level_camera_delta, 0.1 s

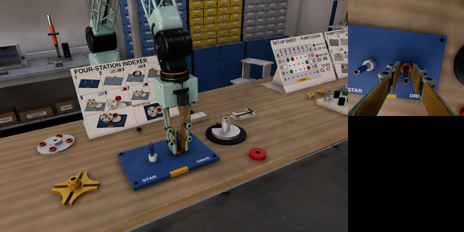R -9 452 720, 0 100 0, 91 0 40, 31. Camera 494, -3 43 90, 100 6 0

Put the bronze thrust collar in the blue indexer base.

R500502500500500500513
